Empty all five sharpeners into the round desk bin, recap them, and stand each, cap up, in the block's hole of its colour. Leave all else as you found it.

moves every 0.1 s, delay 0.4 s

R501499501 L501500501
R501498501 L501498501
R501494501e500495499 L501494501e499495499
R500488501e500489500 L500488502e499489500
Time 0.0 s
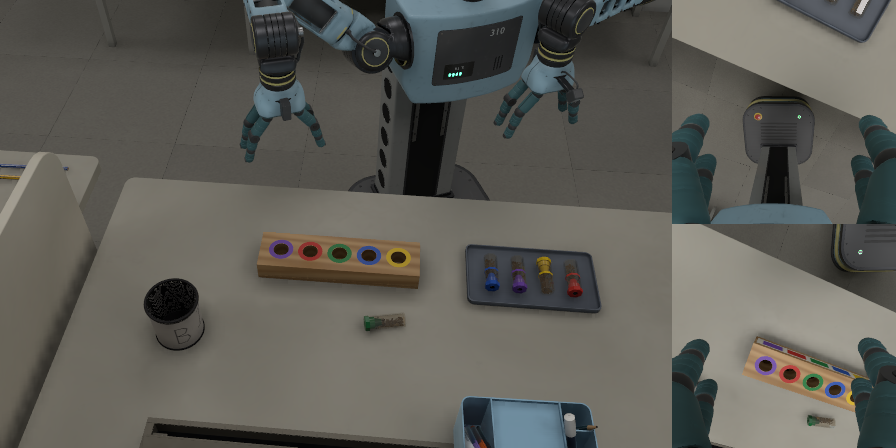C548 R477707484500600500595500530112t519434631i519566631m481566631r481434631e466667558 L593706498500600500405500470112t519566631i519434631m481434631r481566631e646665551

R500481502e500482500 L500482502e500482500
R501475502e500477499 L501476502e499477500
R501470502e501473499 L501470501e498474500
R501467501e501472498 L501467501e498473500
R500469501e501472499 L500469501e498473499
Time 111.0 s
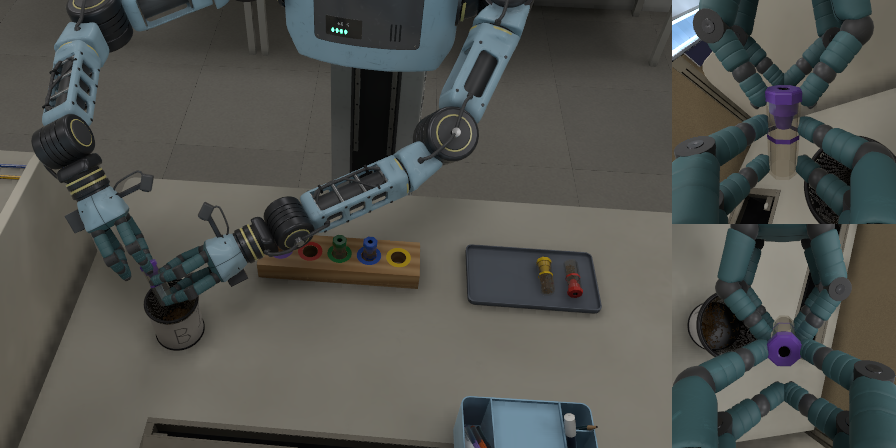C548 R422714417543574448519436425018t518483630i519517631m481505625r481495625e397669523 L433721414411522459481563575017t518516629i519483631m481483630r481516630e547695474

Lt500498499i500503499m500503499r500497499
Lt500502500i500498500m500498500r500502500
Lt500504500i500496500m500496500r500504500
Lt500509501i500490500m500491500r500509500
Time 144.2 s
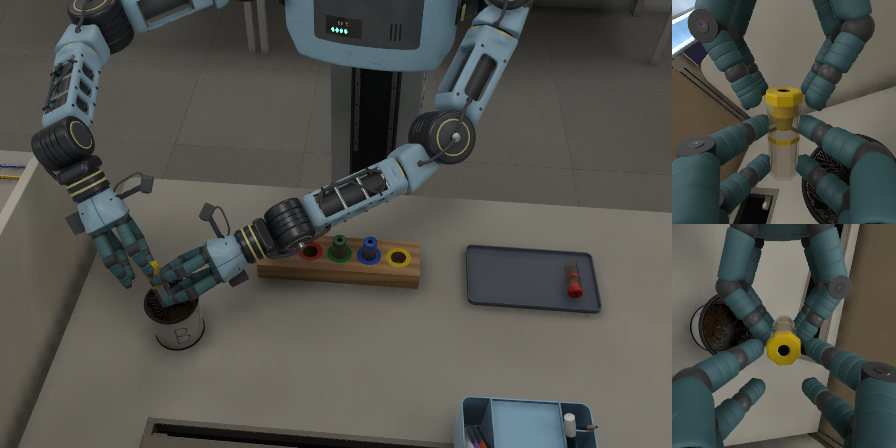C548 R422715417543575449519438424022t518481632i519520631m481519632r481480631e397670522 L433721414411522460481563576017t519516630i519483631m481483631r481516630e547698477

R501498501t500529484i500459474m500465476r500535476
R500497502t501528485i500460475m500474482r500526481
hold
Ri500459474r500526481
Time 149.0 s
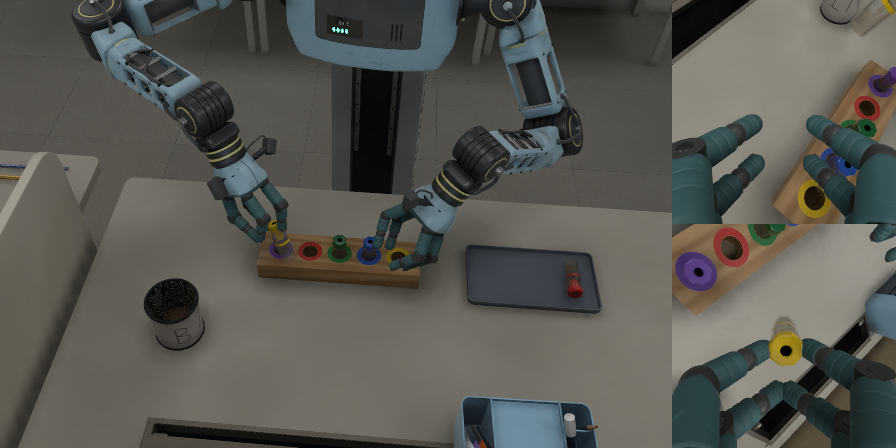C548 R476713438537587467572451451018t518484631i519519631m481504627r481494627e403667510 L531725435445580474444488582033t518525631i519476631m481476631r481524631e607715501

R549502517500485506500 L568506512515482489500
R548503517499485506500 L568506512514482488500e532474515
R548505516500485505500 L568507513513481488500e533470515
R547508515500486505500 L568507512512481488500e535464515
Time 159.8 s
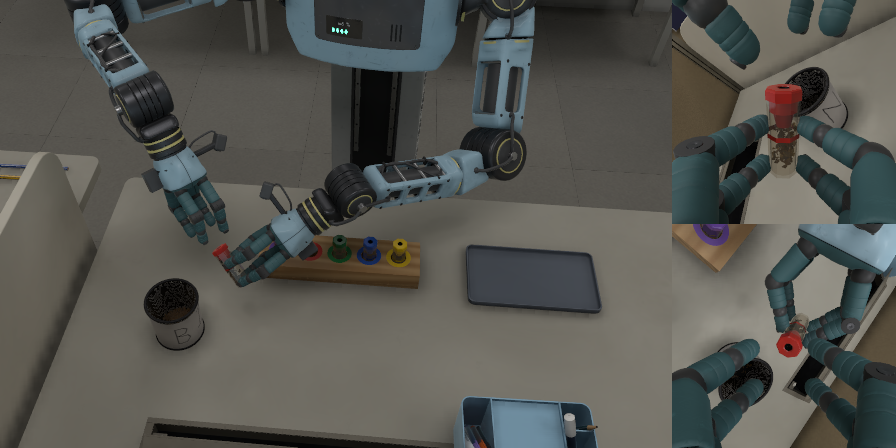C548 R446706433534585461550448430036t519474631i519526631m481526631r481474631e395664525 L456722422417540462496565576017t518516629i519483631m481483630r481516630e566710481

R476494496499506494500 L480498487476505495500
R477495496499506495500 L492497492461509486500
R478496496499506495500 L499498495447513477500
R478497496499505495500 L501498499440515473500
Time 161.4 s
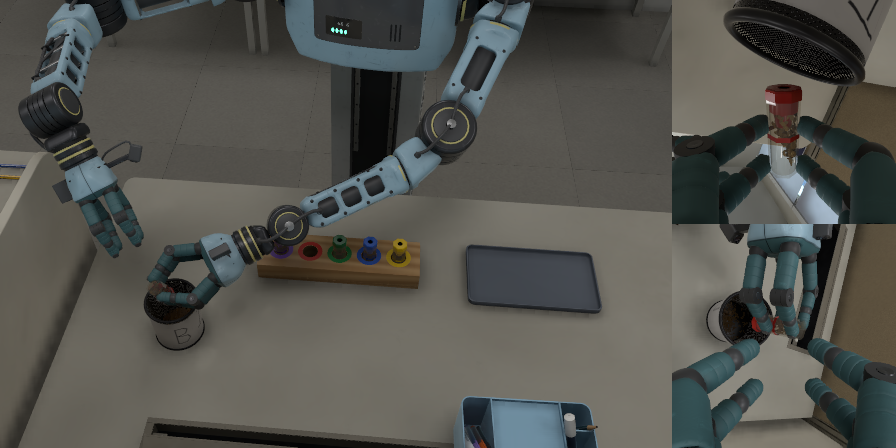C548 R418706424543575449520437425036t519474631i519526631m481526631r481474631e394666528 L432721413412522459547535419017t518516629i519483631m481483630r481516630e547691471

R505505497e502498495 L501499502562485529500
R504504498e502500495 L502499502562484529500
R504502498e502500496 L502499502562484529500
R503502499e502502496 L502499502562484529500
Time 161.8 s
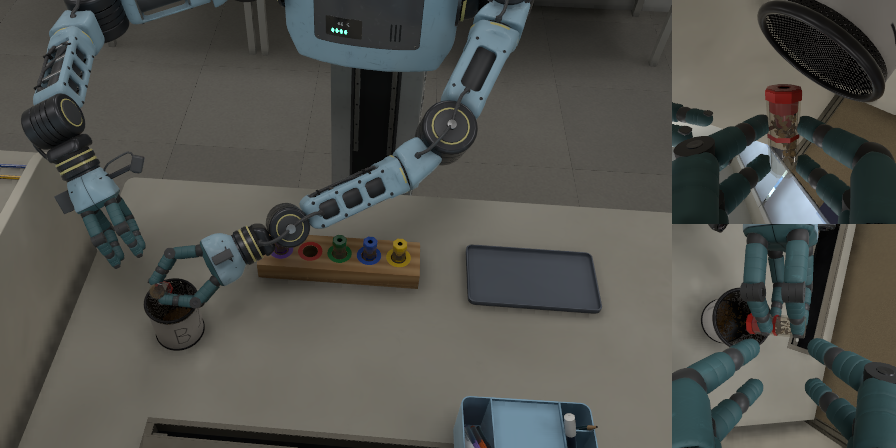C548 R419709421542575449519437424036t519474631i519526631m481526631r481474631e395667526 L432721413412522459544571445017t518516629i519483631m481483630r481516630e547691472

R503502499e501500498 L501499502562484529500
Re501501497 L502499502562485529500e497507505
L502499502549488524500
L502498502530492515500
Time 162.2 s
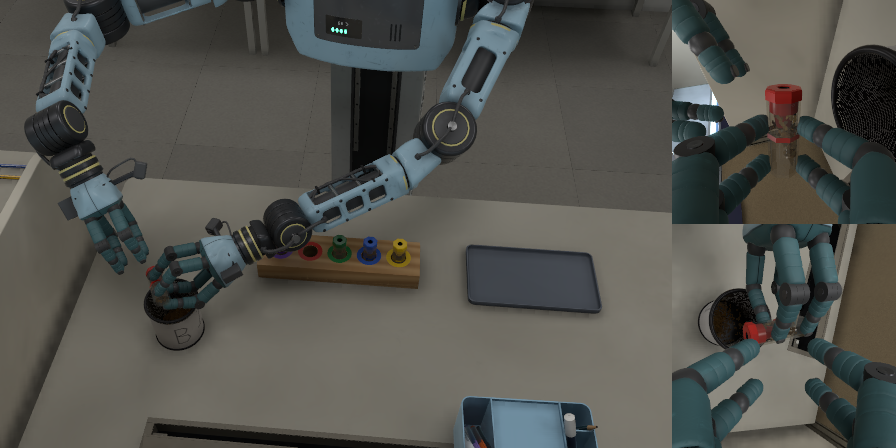C548 R420710420543575449519437424036t519474631i519526631m481526631r481474631e396667525 L432721413412523459518597515017t518516629i519483631m481483630r481516630e546692473

hold
hold
L502498502500500500500
hold
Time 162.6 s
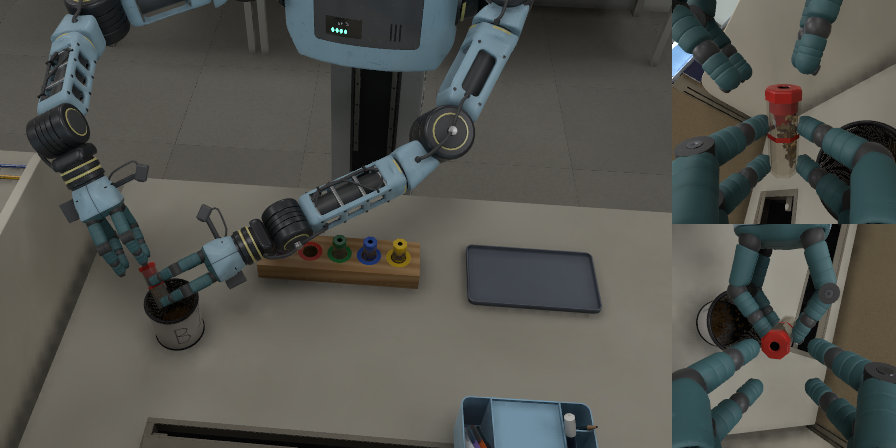C548 R420711420543575449519437424036t519474631i519526631m481526631r481474631e396667525 L432722413411522459484568572017t518516629i519483631m481483630r481516630e546695475

hold
hold
hold
hold
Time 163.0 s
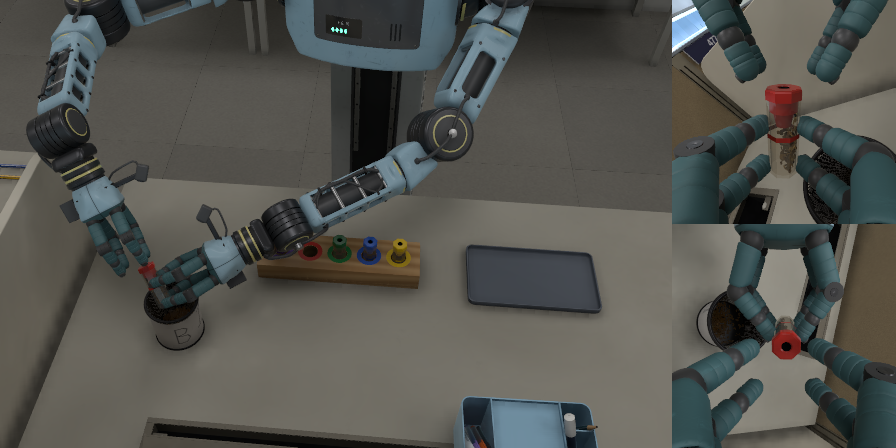C548 R420711420543575449519437424036t519474631i519526631m481526631r481474631e396667525 L432722413412522459481562576017t518516629i519483631m481483630r481516630e545696476

R502499501
R503499501
hold
hold
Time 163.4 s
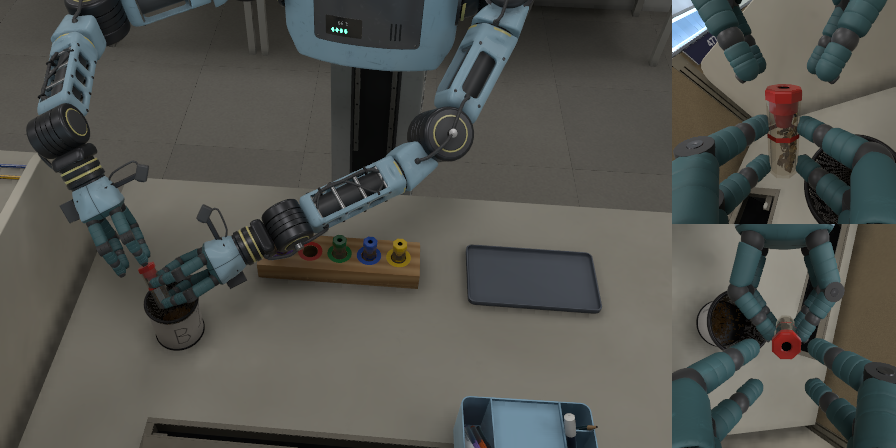C548 R420711420543575449519437424036t519474631i519526631m481526631r481474631e396667525 L432722413412522459481563575017t518516629i519483631m481483630r481516630e546695476

hold
hold
hold
hold
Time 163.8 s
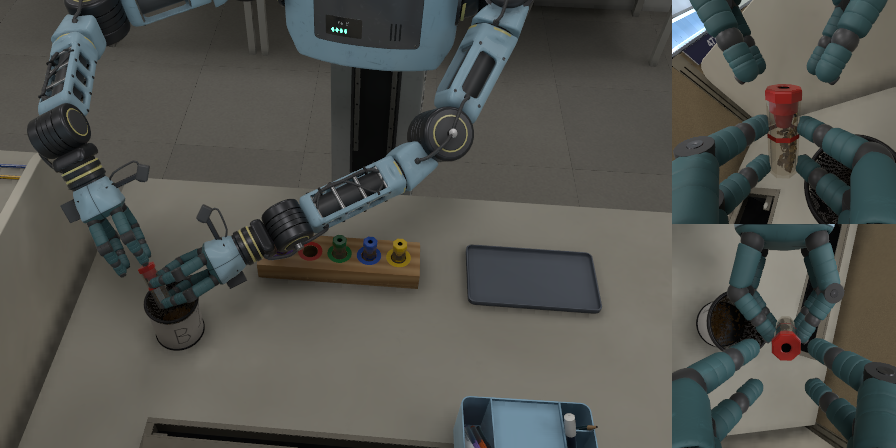C548 R421711420543575449519437424036t519474631i519526631m481526631r481474631e396667525 L432722413412522459481563575017t518516629i519483631m481483630r481516630e546695476

hold
hold
hold
hold
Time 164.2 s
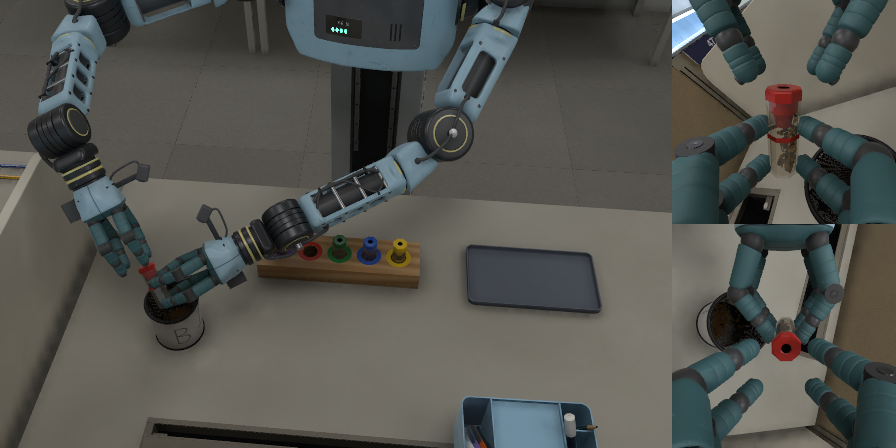C548 R421711420543575449519437424036t519474631i519526631m481526631r481474631e396667525 L432722413412522459481563575017t518516629i519483631m481483630r481516630e546695476

R501503496
R501506492
R502508490
R503507493
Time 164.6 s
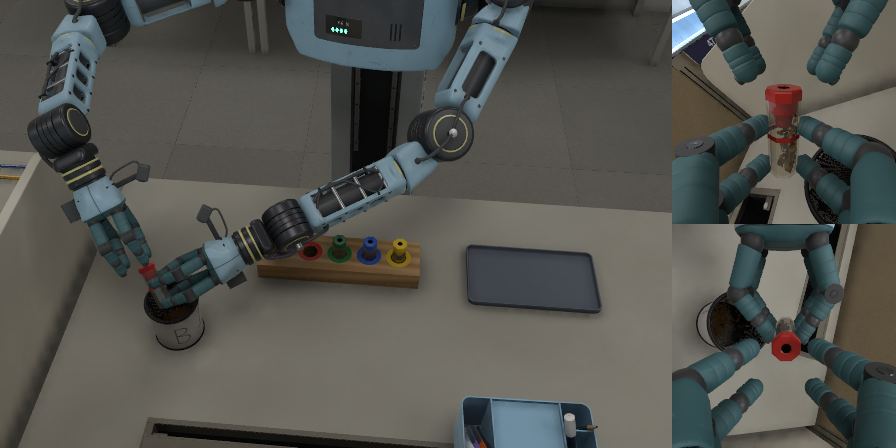C548 R421711420543575449519437424036t519474631i519526631m481526631r481474631e396667525 L432722413412522459481563575017t518516629i519483631m481483630r481516630e546695476

R504504496
hold
hold
Rt500506500i500494500m500495500r500505500
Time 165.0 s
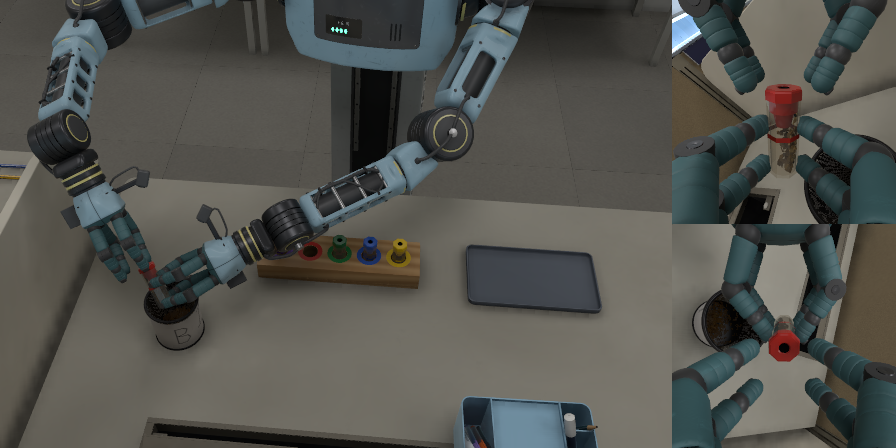C548 R421713417543575449519437424036t519474631i519526631m481526631r481474631e397669522 L432722413412522459481563575017t518516629i519483631m481483630r481516630e546695476

Rt500512500i500488500m500489500r500511500
Rt500512500i500488500m500489500r500511500
R501499501t500503499i500494498m500494499r500505499
Rt500514493i500478489m500480490r500520490
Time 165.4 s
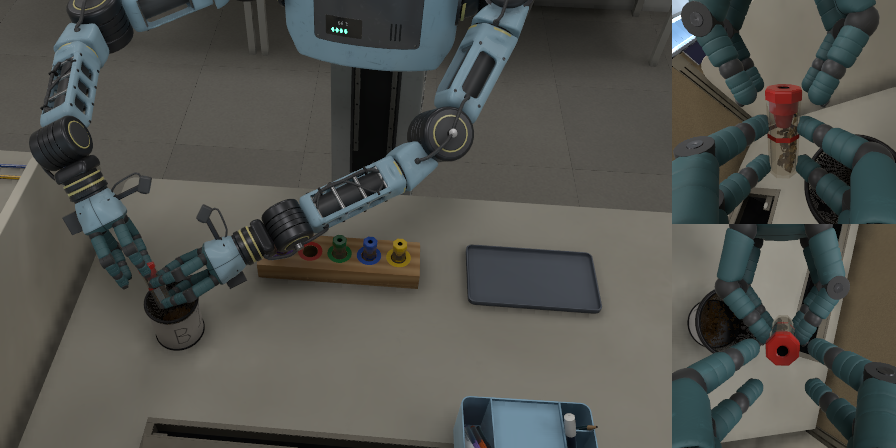C548 R421714417543575449519437424036t519474631i519526631m481525631r481474631e397669522 L432722413412522459481563575017t518516629i519483631m481483630r481516630e546695476

Rt500527484i500461474m500465476r500535476
Rt500534478i500454463m500460466r500541466
R499496503t500532480m500469474r500531474 L502499502
R497492506t500534479i500453461m500468473r500533473
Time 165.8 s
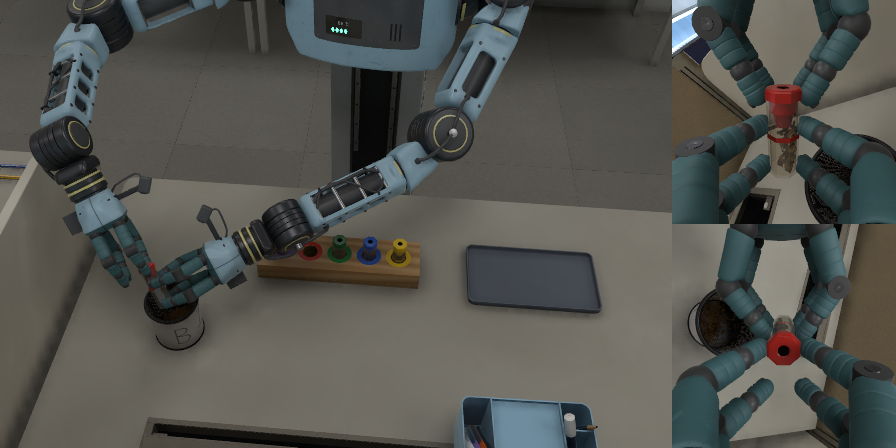C548 R421714417543575449519437424022t519481631i519519631m481515630r481484630e397669522 L432722413412522459481563575017t518516629i519483631m481483630r481516630e545695476

R495487509500499500500
R492483511
R490479514
R490480515500501499500 L502498502497501499500
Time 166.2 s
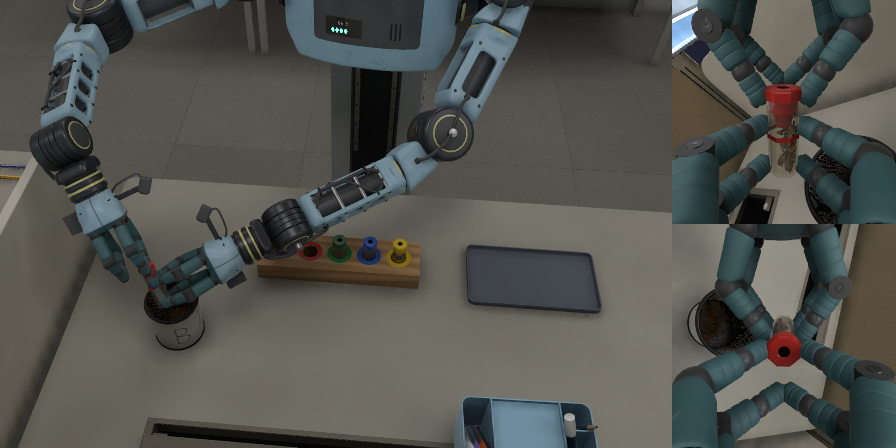C548 R421714417542575449519437424018t519483629i519517630m481504625r481495625e397669522 L432721413411522459481563575017t518516629i519483631m481483630r481516630e545695476

R489480518503506498500 L502498502480505491500
R489482521506511497500 L502498502460510481500
R490485521508515497500 L502498502445514474500
R492490519508517497500 L502498502438515471500
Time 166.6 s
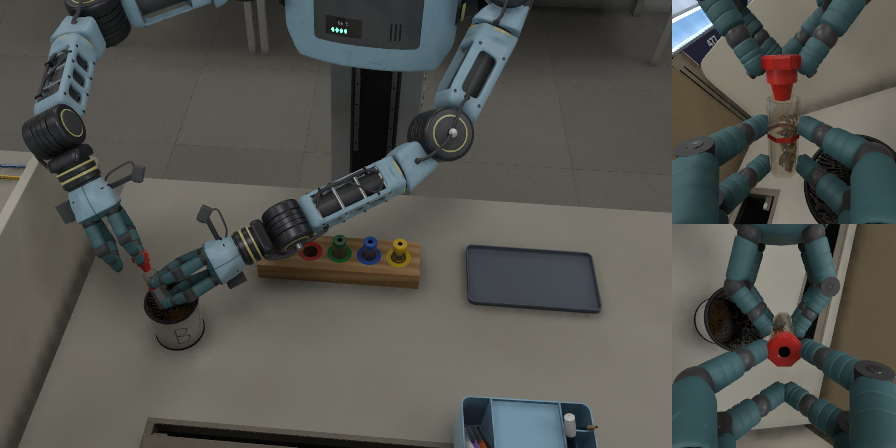C548 R418709420543574449519437425018t519483629i519517630m481505625r481496625e395667526 L432722413412522459481563575017t518516629i519483631m481483630r481516630e546695475

R495494516508518496500 L502499502437516471500
R496497515508519496500 L502499502436516471500
R497498514508519496500 L502499502437516470500
R497498514508519496500 L502499502437516470500
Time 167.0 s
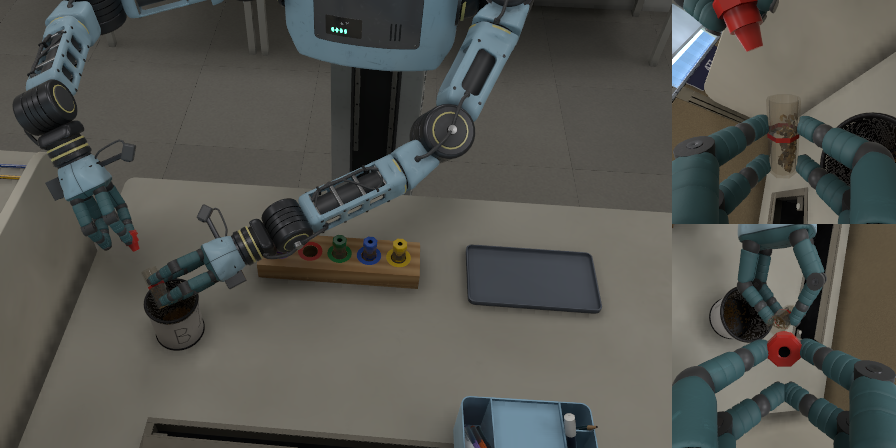C548 R414703426539576448508442419018t519483629i519517630m481505625r481496625e393664532 L432721413412522459504591541017t518516629i519483631m481483630r481516630e546693473

R497498513507519496500 L501498502437516470500
R497498512506518496500 L501498502440516472500
R498499509504513498500 L501499502457511480500
L502499502476506489500
